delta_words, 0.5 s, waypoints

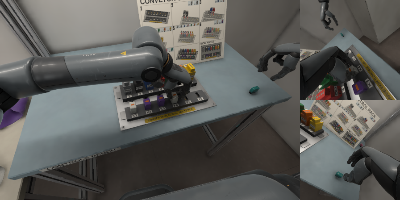R 429 323 380, 1 100 0, -26 0 96, 33, tips 17 22 123, 26 72 124, 6 72 125, -13 40 66. L 93 377 319, -3 100 0, -97 -3 -23, 17, tips 17 -27 123, 25 -62 124, 6 -60 125, -14 -43 56. Base. Camera 1315, 0 79 62, 100 0 0

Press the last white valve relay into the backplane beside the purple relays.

R down 38 tipaway 0 open 1t500499500i500500500m500500501r500499500 L left 23 up 33 away 2 tipaway 0 open 15t500508500i501489500m500488499r500502504 B500500500
